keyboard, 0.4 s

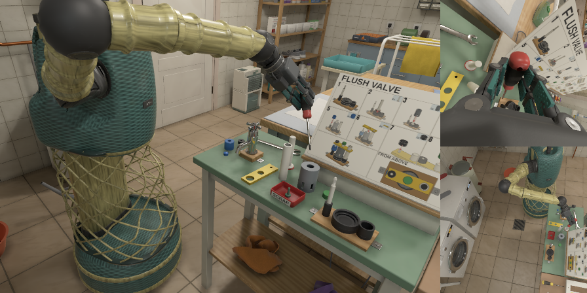R 275 309 886, 70 70 14, 64 -53 -55, 32. Camera 587, 2 48 88, 100 -3 0

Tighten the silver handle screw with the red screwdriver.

> a70 r37 w46 i24 e12 l4 x32
